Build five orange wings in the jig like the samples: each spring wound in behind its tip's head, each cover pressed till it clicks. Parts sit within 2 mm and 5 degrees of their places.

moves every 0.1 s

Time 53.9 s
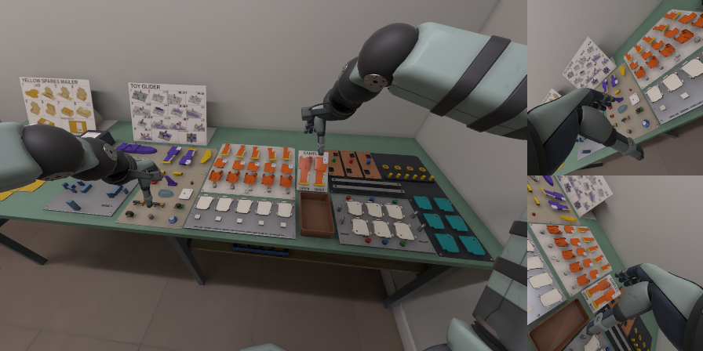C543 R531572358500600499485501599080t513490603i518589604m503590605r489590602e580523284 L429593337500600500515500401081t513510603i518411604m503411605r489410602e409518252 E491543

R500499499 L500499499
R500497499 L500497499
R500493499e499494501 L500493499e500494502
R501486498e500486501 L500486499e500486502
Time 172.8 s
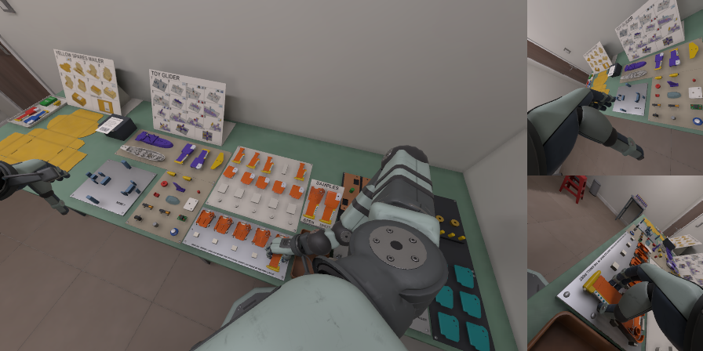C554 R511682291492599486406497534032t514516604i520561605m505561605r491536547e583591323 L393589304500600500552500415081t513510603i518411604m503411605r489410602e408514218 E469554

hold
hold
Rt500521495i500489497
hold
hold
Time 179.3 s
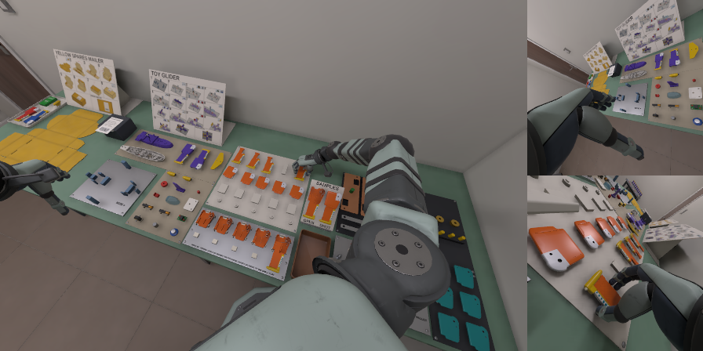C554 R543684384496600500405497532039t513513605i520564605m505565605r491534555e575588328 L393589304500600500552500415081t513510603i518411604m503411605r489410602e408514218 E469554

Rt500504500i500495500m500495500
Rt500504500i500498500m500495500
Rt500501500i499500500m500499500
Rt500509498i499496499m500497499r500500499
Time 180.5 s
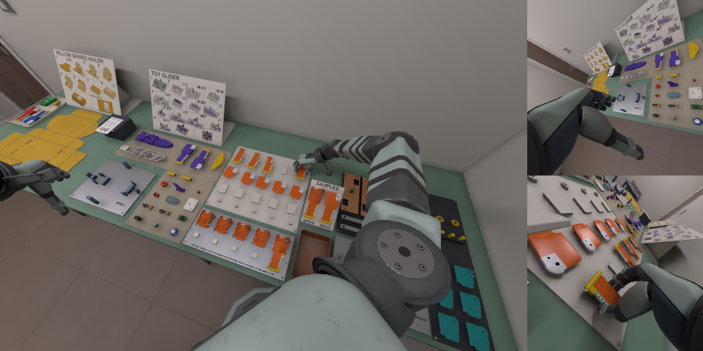C554 R543680384496600500405497532032t513516604i520560605m505561605r491534550e577584327 L393589304500600500552500415081t513510603i518411604m503411605r489410602e408514217 E469554

R493469488498500498500r500501498e515473495
R486472476495499496500
R478481463493498494500
R474493456492498492500r500501498
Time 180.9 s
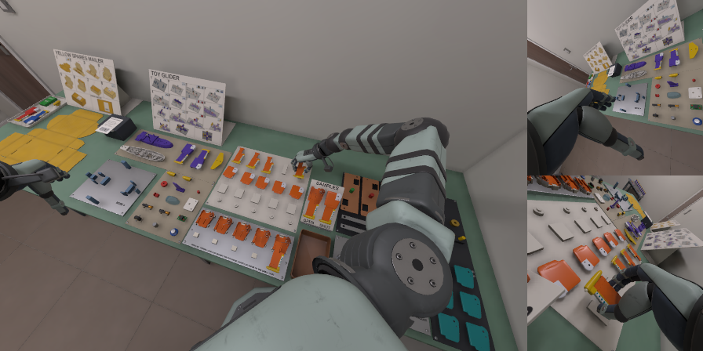C554 R538670376501600494405503531032t513516604i520560605m505560605r491535548e582572325 L393589304500600500552500415081t513510603i518411604m503411605r489410602e408514218 E469554

R473499452491498491500
R472500452491498491500
R472499452491498492500
R472499452491498492500
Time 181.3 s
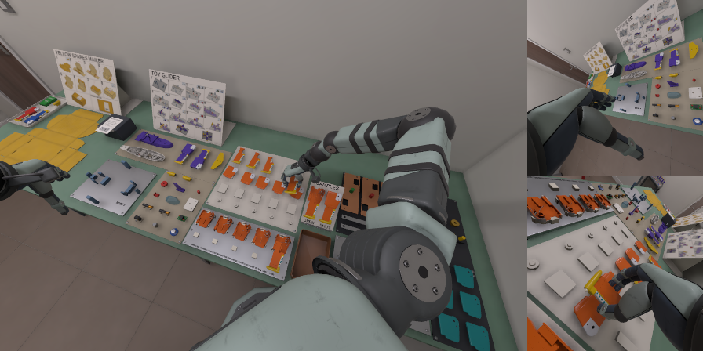C554 R527670356514597482406519527032t513516604i520560605m505560605r491536547e581567326 L393589304500600500552500415081t513510603i518411604m503411605r489410602e408514218 E469554

R472500452491498492500
R472500452491497492500e476496512
R472500452491498491500e472497513
R472500452491498491500e469500513
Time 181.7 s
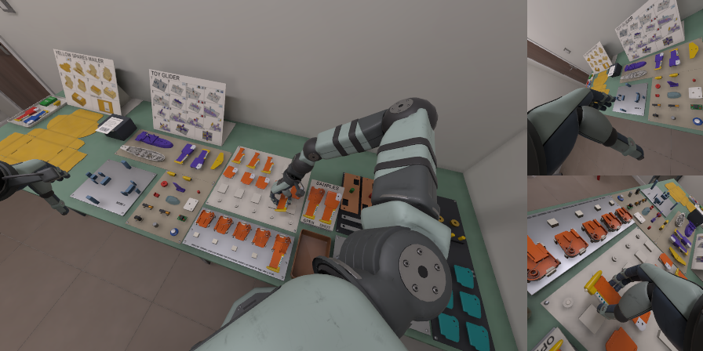C554 R516670336527592471408533521032t513516604i520560605m505560605r491536547e571565331 L393589304500600500552500415081t513510603i518411604m503411605r489410602e408514218 E469554

R472500452491498492500e464499513
R473500451491498492500e460500512
R473500452491498492500e455503510
R473500453491498492500t501522494e455505508
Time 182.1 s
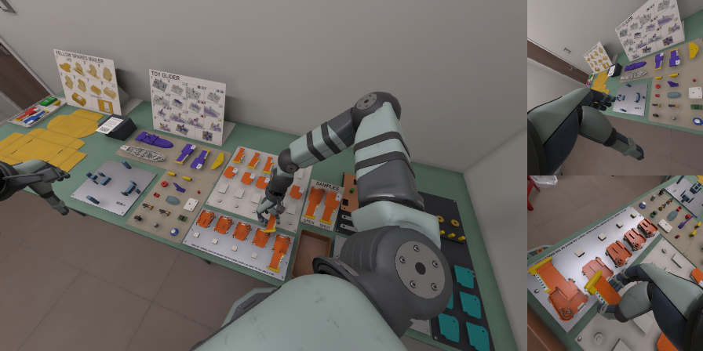C554 R505670316538583460412546513032t513516604i520560605m505560605r491536547e555565336 L393589304500600500552500415081t513510603i518411604m503411605r489410602e408514218 E469554

R474500455492498492500e455508505
R476500459492498493500
R481502466494499495500
R487502476496499496500
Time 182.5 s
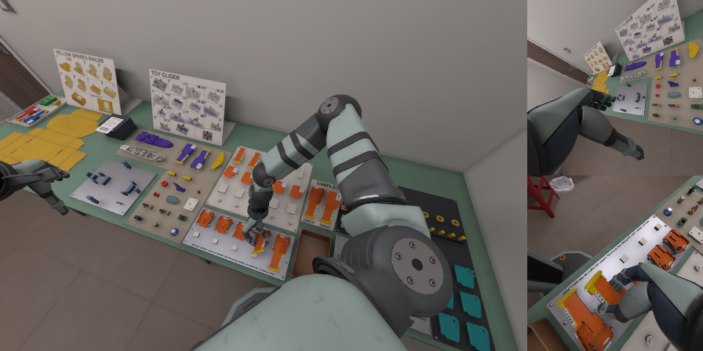C554 R496670299548574453417556505032t512516604i520560605m505561605r491536547e539568337 L393589304500600500552500415081t513510603i518411604m503411605r489410602e408514218 E469554

R493502485497499498500
R497501492498500499500
R499500497
R500500499
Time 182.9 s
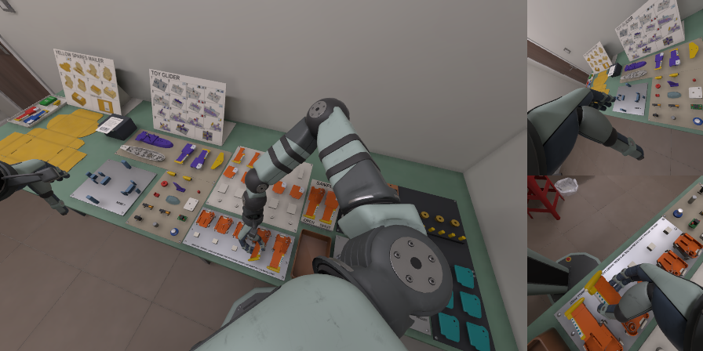C554 R494670295550572451419558503032t512516604i520560605m505561605r491536547e534570337 L393589304500600500552500415081t513510603i518411604m503411605r489410602e408514218 E469554

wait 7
R501500500
hold
hold
hold
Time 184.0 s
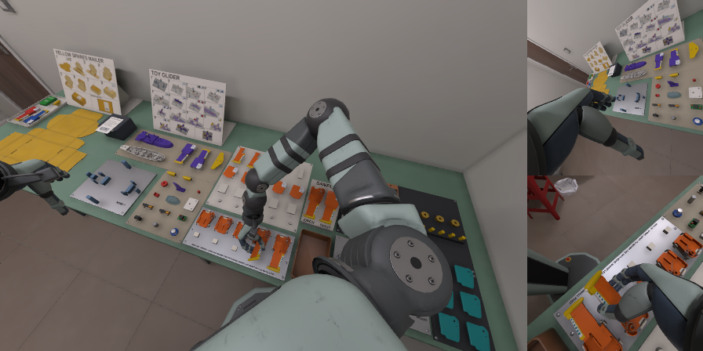C554 R494670295550572451419558503032t512516604i520560605m505561605r491536547e535570337 L393589304500600500552500415081t513510603i518411604m503411605r489410602e408514218 E469554

R502504499499501500500
R504508500499502499500
R504509500
R502506499
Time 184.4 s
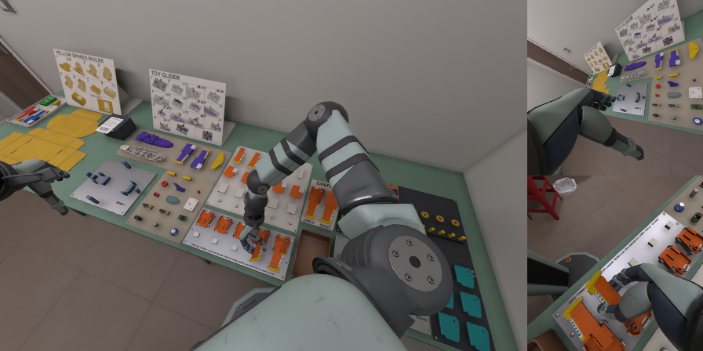C554 R495673295549571449419559504032t512516604i520560605m505561605r491536547e535572337 L393589304500600500552500415081t513510603i518411604m503411605r489410602e408514218 E469554

R501503499
R500501500500500501500
R501500502500501502500
R503500504501502504500
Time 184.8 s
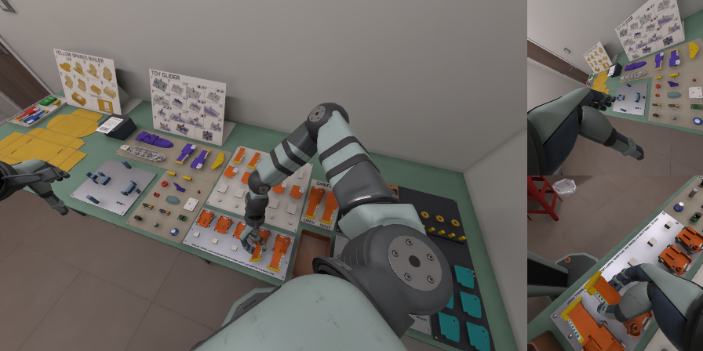C554 R495674296548572449418558505032t512516604i520560605m505561605r491536547e535572337 L393589304500600500552500415081t513510603i518411604m503411605r489410602e408514218 E469554

R504500505502504509500
R504500504503505512500
R504500502503506513500
R503500500503505511500
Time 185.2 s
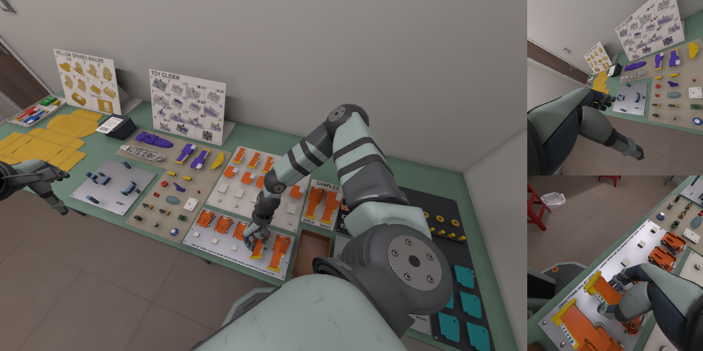C554 R495674298532580449411543513032t512516604i520560605m505561605r491536547e546573337 L393589304500600500552500415081t513510603i518411604m503411605r489410602e408514218 E469554

R503500500503505510500
R502501500503504510500
R501501500503505512500
R501501500504506514500
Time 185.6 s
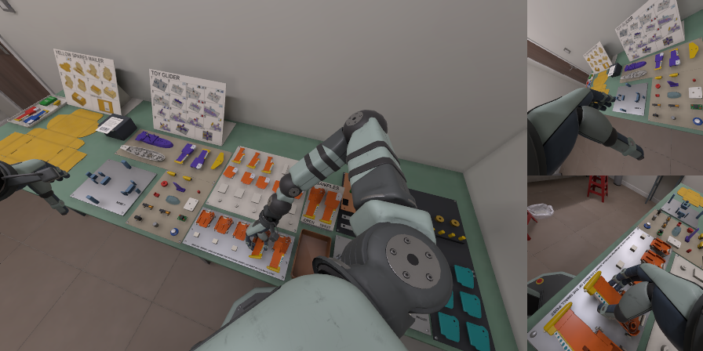C554 R495675298515586451406528521032t512516604i520560605m505561605r491536547e557576336 L393589304500600500552500415081t513510603i518411604m503411605r489410602e408514218 E469554

R501502501504507514500
R501502501504506513500
R500501501502504508500
R500500500
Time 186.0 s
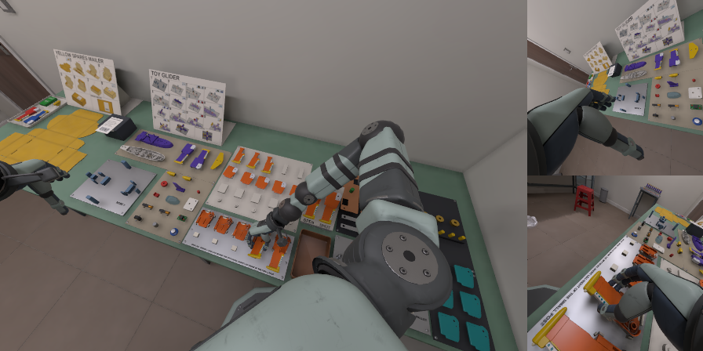C554 R494676299499589455405513529032t512516604i520560605m505561605r491536547e567581332 L393589304500600500552500415081t513510603i518411604m503411605r489410602e408514218 E469554

hold
R500500499500500500500
hold
hold
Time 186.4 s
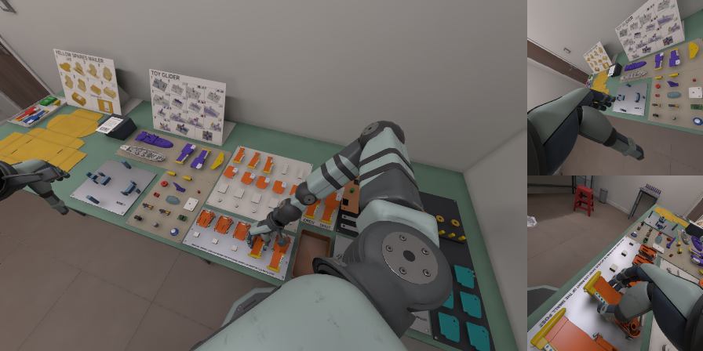C554 R495676299499589455405513529032t512516604i520560605m505561605r491536547e568581332 L393589304500600500552500415081t513510603i518411604m503411605r489410602e408514218 E469554

hold
hold
hold
hold
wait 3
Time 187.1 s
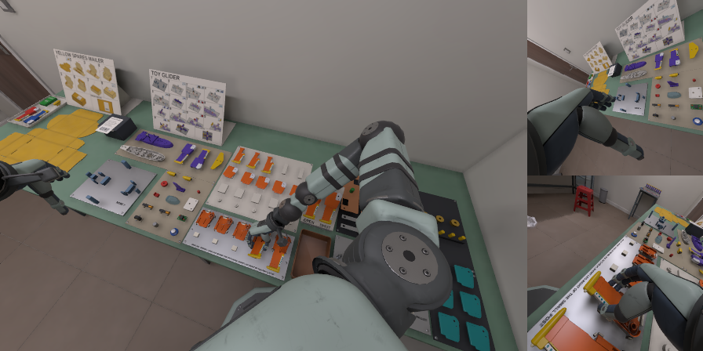C554 R495676299499589455405513529032t512516604i520560605m505561605r491536547e568581332 L393589304500600500552500415081t513510603i518411604m503411605r489410602e408514218 E469554

R496500499500502502500
R494500499500504505500
R496502497503505509500
R500503497507505512500
